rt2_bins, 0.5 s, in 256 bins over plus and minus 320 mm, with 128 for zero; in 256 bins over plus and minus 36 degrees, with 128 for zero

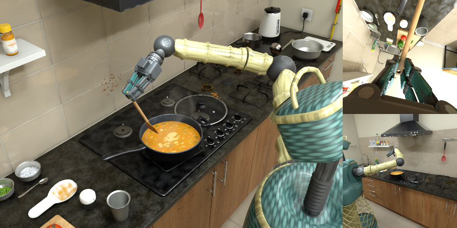R 701 -365 406, 28 81 -51, -95 32 -1, 15. Base. Camera 162 608 1098, 29 -76 -58, -94 -35 -1

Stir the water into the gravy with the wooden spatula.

0 106 96 115 153 118 127 254 128 128 128
